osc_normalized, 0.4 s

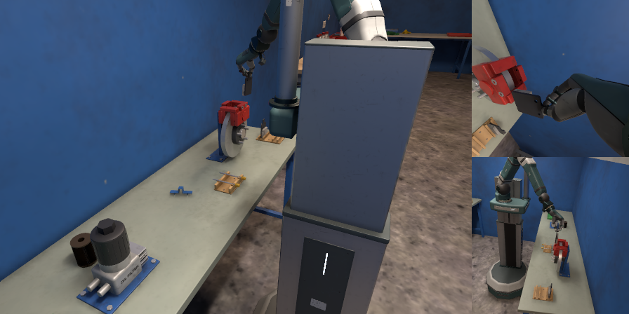R 412 484 400, 59 3 -81, -7 100 -2, 0, tips 16 41 124, 21 55 125, 4 53 125. Base. Camera -797 -39 671, 80 39 -46, 43 -90 -1

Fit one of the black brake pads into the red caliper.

[-0.004, 0.003, 0.003, 0.000, 0.000, 0.000, 1.00, 0.000, 0.000, 0.000, 0.000, 0.000, 0.000, 0.000, 0.000, 0.000, -0.463, 0.016, -0.116]
